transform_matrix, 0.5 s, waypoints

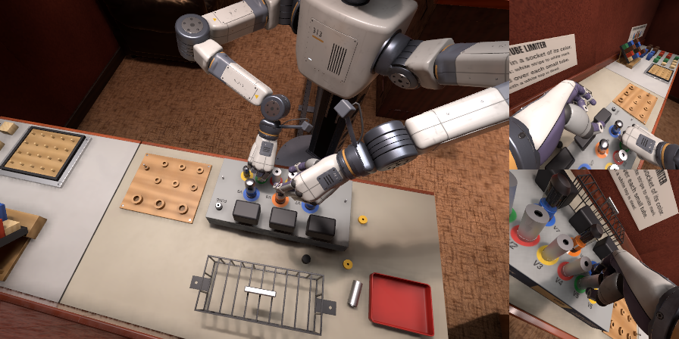R 496 56 100, 15 -17 -97, 82 58 3, 12, tips 13 28 124, 15 65 124, 7 45 61, -10 43 56, -22 42 51. L 547 184 315, 4 -64 -77, -100 -2 -4, 23, tips 15 -20 124, 15 -74 126, 6 -44 74, -10 -40 66, -21 -39 60. Base. Camera 775 334 854, -32 -35 -88, -69 73 -4
right matrix: -0.555 0.817 0.153 0.496 0.800 0.575 -0.170 0.056 -0.227 0.028 -0.974 0.100; gripper: 0.012; thumb: 0.013 0.028 0.124; index: 0.015 0.065 0.124; middle: 0.007 0.045 0.061; ring: -0.010 0.043 0.056; little: -0.022 0.042 0.051
left matrix: -0.009 -0.999 0.040 0.547 -0.771 -0.019 -0.636 0.184 0.637 -0.037 -0.770 0.315; gripper: 0.023; thumb: 0.015 -0.020 0.124; index: 0.015 -0.074 0.126; middle: 0.006 -0.044 0.074; ring: -0.010 -0.040 0.066; little: -0.021 -0.039 0.060
base: 0.000 0.000 0.000

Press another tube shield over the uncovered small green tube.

right matrix: -0.559 0.817 0.140 0.495 0.798 0.576 -0.178 0.054 -0.226 0.012 -0.974 0.101; gripper: 0.000; thumb: 0.014 0.031 0.123; index: 0.015 0.063 0.124; middle: 0.006 0.045 0.063; little: -0.021 0.041 0.052
left matrix: -0.008 -0.999 0.039 0.549 -0.771 -0.019 -0.637 0.184 0.637 -0.035 -0.770 0.314; gripper: 0.024
